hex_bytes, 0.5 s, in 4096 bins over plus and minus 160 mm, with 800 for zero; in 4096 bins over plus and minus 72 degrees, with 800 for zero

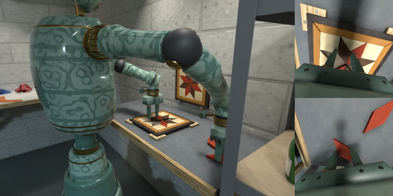R 259 385 597, 0 100 0, 64 0 77, 38. L 25 376 991, 0 100 0, 82 0 57, 42. Base. Camera 1275, -1 26 96, 100 2 0

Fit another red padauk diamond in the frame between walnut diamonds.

AA09756737FD800777ACAB6E6C47127FC7FE8648C1800800800
